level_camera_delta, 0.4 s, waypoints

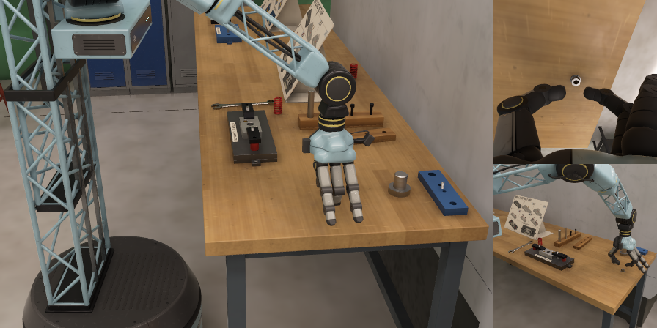R 186 734 1225, 1 100 -6, 17 -6 -98, 29, tips 0 -27 158, 30 122 159, 0 25 160, -30 122 159. Base. Camera 775, 0 47 89, 100 1 0

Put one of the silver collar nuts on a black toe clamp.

R503512496499499500499t500500500i500502498m500499500r500504497
